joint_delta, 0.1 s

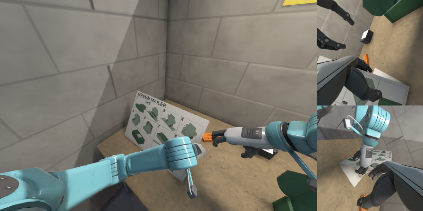R joints 64 31 -39 121 69 -90 -20, 466 -87 223, 30 -4 -95, 13 99 0, 69, tips 15 5 125, 21 89 125, 4 88 125. L joints 43 10 -53 126 7 -106 17, 438 30 114, 19 25 -95, -80 60 0, 58, tips 15 -10 125, 21 -83 125, 4 -83 126. Torso joints 259. Base. Head 26 35. Camera 167 39 552, 74 36 -57, 44 -90 0

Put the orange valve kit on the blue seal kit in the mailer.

R501499499499499499501499t500501500i500499500m500500500 L499501501501501501500501t500501500i500501500m500499500 B500502501
